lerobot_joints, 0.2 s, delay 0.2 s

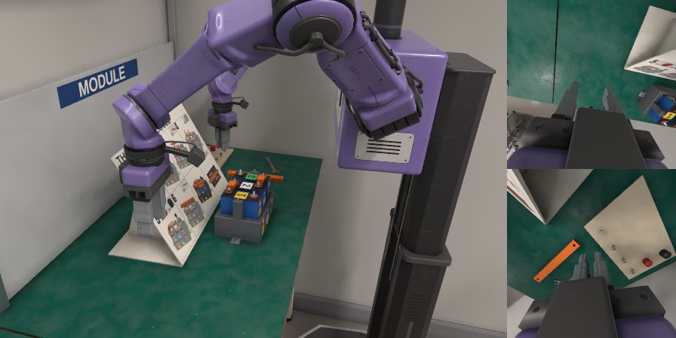R joints 124 42 20 103 -54 -51 -7, 479 -317 896, 0 1 -100, 83 -56 -1, 14. L joints 149 43 11 110 -39 -63 43, 466 336 1013, 0 0 -100, -3 -100 0, 46. Torso joints 821. Base. Camera 195 943 1435, 12 -89 -44, -99 -15 3
{"right_j1.pos": 124.3, "right_j2.pos": 42.5, "right_j3.pos": 20.3, "right_j4.pos": 103.0, "right_j5.pos": -54.0, "right_j6.pos": -51.2, "right_j7.pos": -7.2, "right_grip.pos": 15, "left_j1.pos": 148.9, "left_j2.pos": 43.4, "left_j3.pos": 10.8, "left_j4.pos": 110.2, "left_j5.pos": -39.4, "left_j6.pos": -63.4, "left_j7.pos": 42.6, "left_grip.pos": 49, "t1.pos": 821.1, "forward.pos": 0.0, "left.pos": 0.0, "turn_left.pos": 0.0}

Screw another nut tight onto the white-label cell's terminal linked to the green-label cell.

{"right_j1.pos": 114.9, "right_j2.pos": 41.8, "right_j3.pos": 24.5, "right_j4.pos": 89.2, "right_j5.pos": -49.1, "right_j6.pos": -52.7, "right_j7.pos": -16.6, "right_grip.pos": 15, "left_j1.pos": 148.9, "left_j2.pos": 43.4, "left_j3.pos": 10.8, "left_j4.pos": 110.3, "left_j5.pos": -39.4, "left_j6.pos": -63.4, "left_j7.pos": 42.6, "left_grip.pos": 49, "t1.pos": 821.2, "forward.pos": 0.1, "left.pos": 0.0, "turn_left.pos": 0.0}
